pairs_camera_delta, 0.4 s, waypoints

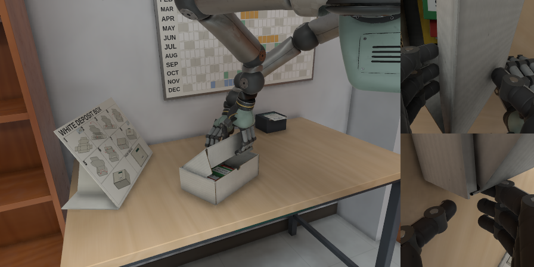R 64 68 1116, -35 92 -20, -58 -38 -72, 22, tips 0 -21 145, 23 19 147, 0 19 146, -23 19 147. L 114 33 979, -18 82 54, -72 -49 49, 56, tips 0 36 144, 23 -38 147, 0 -38 147, -23 -38 146. Base. Camera 511, -6 -94 -35

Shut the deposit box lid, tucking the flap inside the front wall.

R: position x=+0 y=+0 z=+0 grip=+1 thumb thumb_x=+0 thumb_y=+0 thumb_z=+0 index index_x=+0 index_y=+0 index_z=-1 middle middle_x=+0 middle_y=+0 middle_z=+0 ring ring_x=+0 ring_y=+0 ring_z=+0 | L: position x=-2 y=+1 z=+2 rotation rx=-0.2 ry=+0.1 rz=-0.3 grip=-20 thumb thumb_x=+0 thumb_y=-7 thumb_z=-1 index index_x=+0 index_y=+6 index_z=+0 middle middle_x=+0 middle_y=+7 middle_z=-1 ring ring_x=+0 ring_y=+7 ring_z=+0 | base forward=+0 left=+0 turn_left=+0.0
